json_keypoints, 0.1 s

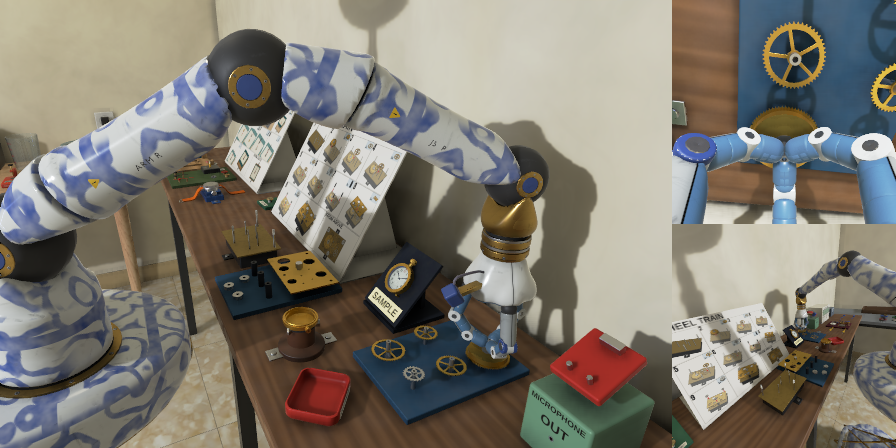R 608 -218 893, 0 0 -100, 38 93 0, 2, tips 0 -9 133, 8 5 133, -7 5 132. Base. Camera 189 -604 1303, 39 84 -38, 90 -43 -1
{"arm": {"points": [608.6, -217.9, 1012.5, 603.8, -228.0, 892.5, 612.3, -207.3, 892.5], "thumb": [0.0, -9.0, 132.6], "index": [8.1, 5.1, 132.6], "middle": [-7.5, 4.8, 132.4]}, "base": [0.0, 0.0, 0.000]}

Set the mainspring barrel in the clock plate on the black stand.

{"arm": {"points": [608.4, -218.0, 1022.9, 604.0, -227.1, 902.9, 611.5, -208.5, 902.9], "thumb": [0.0, -6.0, 130.6], "index": [4.5, 2.5, 129.6], "middle": [-4.8, 2.8, 130.2]}, "base": [0.0, 0.1, 0.000]}
